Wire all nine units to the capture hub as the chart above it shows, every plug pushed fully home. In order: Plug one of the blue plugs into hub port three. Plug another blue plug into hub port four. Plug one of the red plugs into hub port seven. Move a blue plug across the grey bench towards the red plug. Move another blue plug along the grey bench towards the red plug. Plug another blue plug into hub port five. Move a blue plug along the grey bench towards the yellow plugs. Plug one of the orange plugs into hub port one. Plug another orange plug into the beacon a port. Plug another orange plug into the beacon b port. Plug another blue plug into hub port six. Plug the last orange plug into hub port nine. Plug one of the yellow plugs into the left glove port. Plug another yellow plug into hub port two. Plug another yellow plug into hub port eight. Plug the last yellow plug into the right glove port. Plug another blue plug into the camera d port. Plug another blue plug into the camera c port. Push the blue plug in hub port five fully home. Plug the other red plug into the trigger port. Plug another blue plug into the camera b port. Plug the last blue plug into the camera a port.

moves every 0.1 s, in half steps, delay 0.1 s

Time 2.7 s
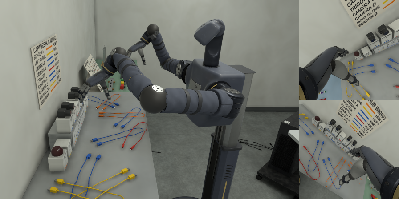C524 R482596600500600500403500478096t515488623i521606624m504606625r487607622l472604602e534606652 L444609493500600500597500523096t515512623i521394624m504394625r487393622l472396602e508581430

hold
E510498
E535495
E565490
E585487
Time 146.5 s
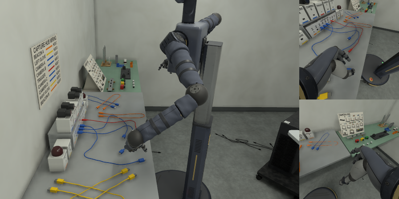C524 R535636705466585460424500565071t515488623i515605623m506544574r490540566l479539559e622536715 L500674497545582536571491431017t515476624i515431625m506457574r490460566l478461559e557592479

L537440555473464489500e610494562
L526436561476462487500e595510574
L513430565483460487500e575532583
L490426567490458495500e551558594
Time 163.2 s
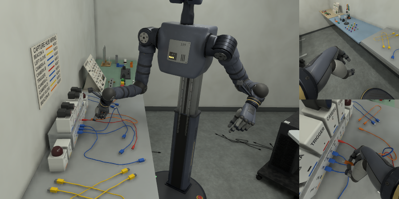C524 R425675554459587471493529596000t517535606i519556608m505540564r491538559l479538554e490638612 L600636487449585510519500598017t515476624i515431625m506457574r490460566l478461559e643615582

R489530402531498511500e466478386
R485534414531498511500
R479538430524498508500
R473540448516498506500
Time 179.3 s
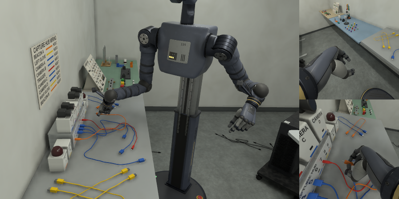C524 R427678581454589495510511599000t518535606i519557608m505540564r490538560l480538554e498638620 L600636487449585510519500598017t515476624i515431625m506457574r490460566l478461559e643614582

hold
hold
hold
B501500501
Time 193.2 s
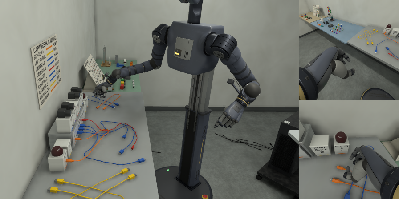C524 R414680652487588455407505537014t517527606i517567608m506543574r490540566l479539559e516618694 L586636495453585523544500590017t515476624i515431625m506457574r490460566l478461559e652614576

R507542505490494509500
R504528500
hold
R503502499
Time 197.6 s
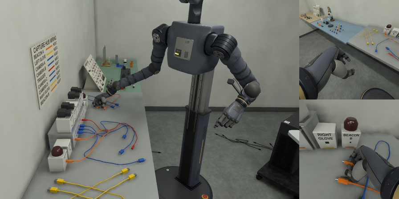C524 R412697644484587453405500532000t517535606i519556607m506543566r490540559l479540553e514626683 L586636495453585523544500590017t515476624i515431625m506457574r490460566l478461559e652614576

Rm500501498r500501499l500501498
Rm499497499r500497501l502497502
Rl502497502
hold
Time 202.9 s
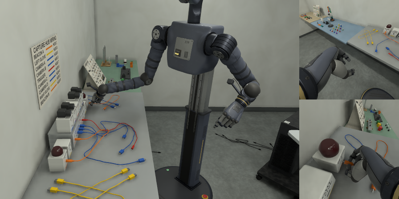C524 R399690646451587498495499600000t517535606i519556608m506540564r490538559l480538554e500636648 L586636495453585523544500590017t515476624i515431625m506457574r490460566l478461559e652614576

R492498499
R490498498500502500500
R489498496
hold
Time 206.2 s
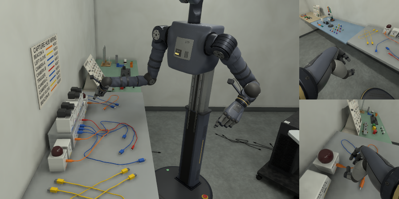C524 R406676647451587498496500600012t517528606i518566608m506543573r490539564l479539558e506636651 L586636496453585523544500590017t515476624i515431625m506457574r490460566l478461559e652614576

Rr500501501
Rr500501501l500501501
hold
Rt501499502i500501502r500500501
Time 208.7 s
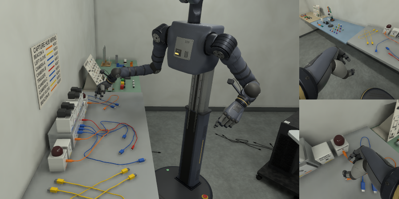C524 R415673642481586452427520565024t515518624i515571626m506544574r490540566l479539560e515625684 L586636495453585523544500590017t515476624i515431625m506457574r490460566l478461559e652614576

R503500499494450493500t501514497i502482495m500500498r500500498l500500498
R503502499495450492500t500502500i500499500m500500501r499500500l500499500
R503502497496450492500t501516497i502488497m500500499r500500499l500500499
R504502500496450494500t499497501i498509502m500500501r500500501l500500501
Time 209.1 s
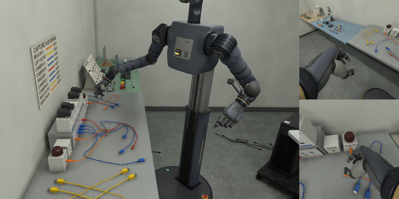C524 R416673641505584446409526532011t516527623i516562624m507543574r490540565l479539559e506611698 L586636496453585523544500590017t515476624i515431625m506457574r490460566l478461559e652614576

R504500501498450495500t499497501
R504502501498452495500
R504502501497452497500
R503502503496452499500
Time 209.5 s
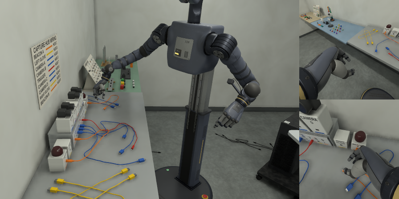C524 R418674641528582451405530496015t515525624i515568625m507544574r490540566l478539560e494598704 L586636496453585523544500590017t515476624i515431625m506457574r490460566l478461559e652614576

R504502506496452500500
R508504507495452502500
R509506510494450504500
R510506514491450507500
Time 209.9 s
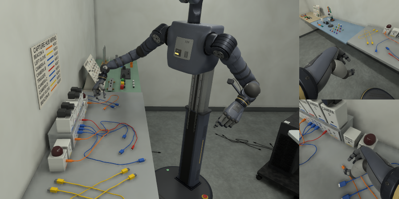C524 R420674643544581462413529461016t515525624i515568625m507544574r490540566l478539560e488599701 L586636496453585523544500590017t515476624i515431625m506457574r490460566l478461559e652614576

R510508519486452508500
R512512526484454509500
R516514532479458511500
R517516536474462512500
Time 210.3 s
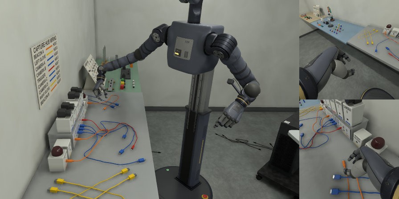C524 R423677649551581470431517429016t515525624i515568625m507544574r490540566l478539560e485604696 L586636495453585523544500590017t515476624i515431625m506457574r490460566l478461559e652614576

R521522535475470510500
R526530529483482506500
R523528519490490503500
R512514509
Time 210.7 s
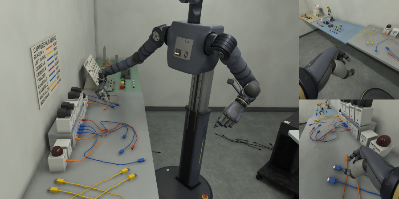C524 R428682655552579466445500416016t515525624i515568625m507544574r490540566l478539560e483609689 L586636496453585523544500590017t515476624i515431625m506457574r490460566l478461559e652614576

hold
hold
hold
R511504493
R525508486
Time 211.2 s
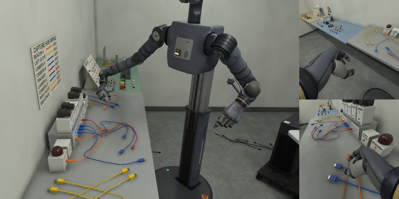C524 R429683656552579466446500416016t515525624i515568625m507544574r490540566l478539560e482610688 L586636495453585523544500590017t515476624i515431625m506457574r490460566l478461559e652614576

R530510481500498500500
R530514481
R525520484500498500500
R519522488
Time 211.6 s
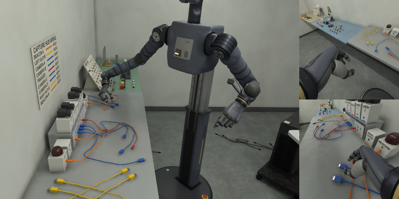C524 R435685652552579467447500415016t515525624i515568625m507544574r490540566l478539560e488611690 L586636496453585523544500590017t515476624i515431625m506457574r490460566l478461559e652614576

R511522493
R508522496
R503518499
R500512500
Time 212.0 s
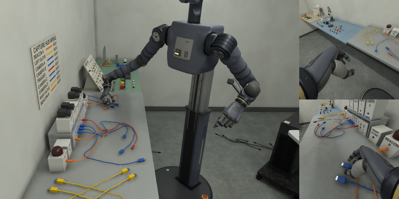C524 R438690651553578467447500415016t515525624i515568625m507544574r490540566l478539560e489614689 L586636495453585523544500590017t515476624i515431625m506457574r490460566l478461559e652614576

R500510500502500501500
R500508500
hold
hold
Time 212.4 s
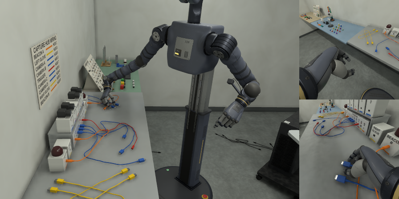C524 R438692651553579468448500415016t516524624i515568625m507544574r490540566l478539560e489614687 L586636495453585523544500590017t515476624i515431625m506457574r490460566l478461559e652614576

hold
Rt499506500i500497500
hold
Ri500496500
Rt499505500i500496500
Rt499505500i500496500
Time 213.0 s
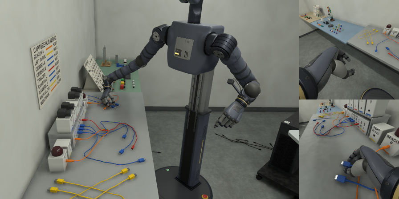C524 R438692651553579468448500415011t516529625i515566625m507544574r490540566l478539560e489614687 L586636495453585523544500590017t515476624i515431625m506457574r490460566l478461559e652614576

Rt499505500i500496500
Rt499505499i501495500
Rt499506499i501495500
Rt499509497i501492497
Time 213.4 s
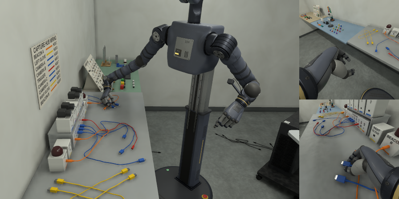C524 R438692651552579468448500415006t516532625i515563626m507544574r490540566l478539560e489614687 L586636495453585523544500590017t515476624i515431625m506457574r490460566l478461559e652614576

Rt502524490i504477490m500500498r500501498l501500498
Rt504538481i507464481m500500497r500500497
Rt505540478i508462478m500500497l501500497
Rm500500497r500500497
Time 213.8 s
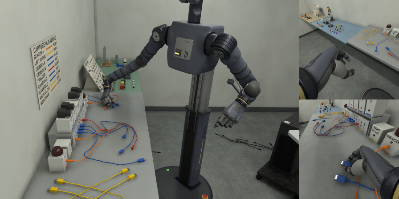C524 R438693651553579468448500415003t517535624i517561625m507544572r490541564l479539558e489614687 L586636496453585523544500590017t515476624i515431625m506457574r490460566l478461559e652614576

Rm500500497r500500497l500500497
Rm500500497r500500497
Rm500500497r500500497l500500498
Rm500500497r500500497l500501498
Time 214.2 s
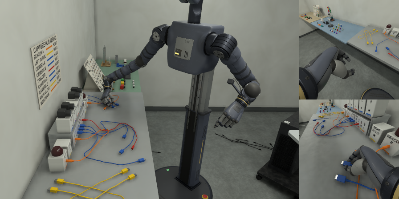C524 R438693651553579468448500415002t517535624i515561625m507544569r490540561l479539555e489614687 L586636495453585523544500590017t515476624i515431625m506457574r490460566l478461559e652614576

hold
Rm500500497r499501498l500501498
Rm499496498r500498500l502498501
hold
hold
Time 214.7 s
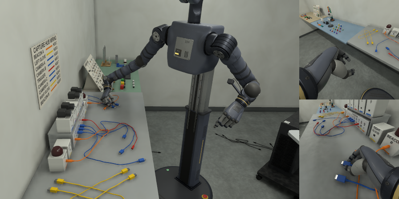C524 R438693651553579468448500415001t517536624i515561625m506542564r490539558l479539553e489614687 L586636496453585523544500590017t515476624i515431625m506457574r490460566l478461559e652614576

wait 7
R498498499
R500492500
R500486500
R499480497
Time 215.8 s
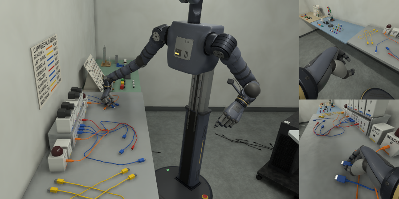C524 R438692651553579468448501415000t517536624i515562625m506540564r491538559l480538554e489614688 L586636495453585523544500590017t515476624i515431625m506457574r490460566l478461559e652614576

R494468487e501484520
R487456476501502498500
R484460473506514496500
R483468470511526493500
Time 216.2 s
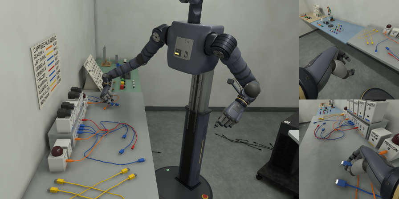C524 R436685648553579468447501415000t517536624i515562625m506540564r491538559l480538554e490611692 L586636496453585523544500590017t515476624i515431625m506457574r490460566l478461559e652614576

R487474467514530492500
R487474467514532492500
R485476467512534490500
R485478467512534490500
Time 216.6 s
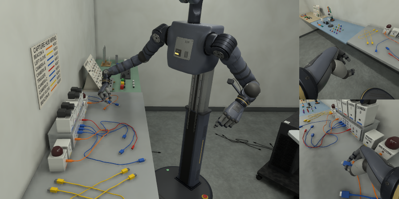C524 R433679641550579465430512429000t517536624i515562625m506540564r491538559l480538554e493607697 L586636496453585523544500590017t515476624i515431625m506457574r490460566l478461559e652614576

R485482467510534489500
R485482467508536490500
R485482465508536490500
R487482465508534490500e478472509
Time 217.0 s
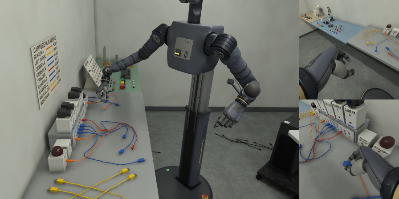C524 R429674633546579458416524451000t517536624i515562625m506540564r491538559l480538554e492602701 L586636495453585523544500590017t515476624i515431625m506457574r490460566l478461559e652614576

R487484465506536489500e476474506
R487486465504536489500
R488488464503536491500
R488488464503538491500
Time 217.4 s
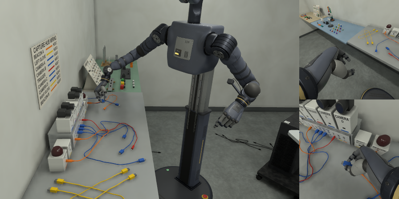C524 R426671625540577451408533476000t517536624i515562625m506540564r491538559l480538554e488597702 L586636496453585523544500590017t515476624i515431625m506457574r490460566l478461559e652614576

R488488464501538492500
R490490464500538494500
R492492465500538494500
R492492463500536494500
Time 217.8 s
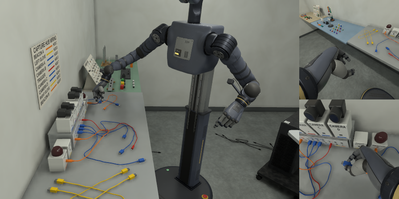C524 R423668616529576442408538503000t517536624i515562625m506540564r491538559l480538554e487601699 L586636496453585523544500590017t515476624i515431625m506457574r490460566l478461559e652614576

R492494463501536496500
R492496463501538498500
R495496462500538500500
R495498462500538500500
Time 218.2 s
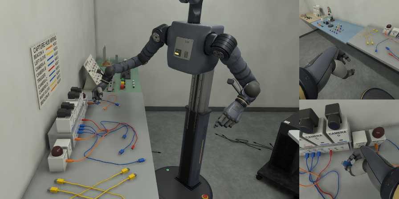C524 R421667608514575436414541529000t517536624i515562625m506540564r491538559l480538554e491612691 L586636496453585523544500590017t515476624i515431625m506457574r490460566l478461559e652614576

R495500462501538503500
R497502461502536505500
R499504461502536505500
R499504463504536506500
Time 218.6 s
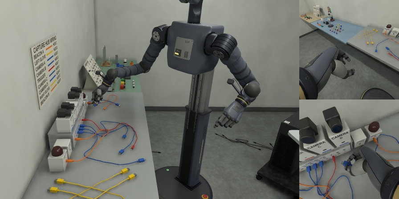C524 R419667600494576435425539553000t517536624i515562625m506540564r491538559l480538554e495624678 L586636496453585523544500590017t515476624i515431625m506457574r490460566l478461559e652614576

R499506463506536507500
R499508463508536507500e508530426
R501510464507536509500
R501512464509534510500
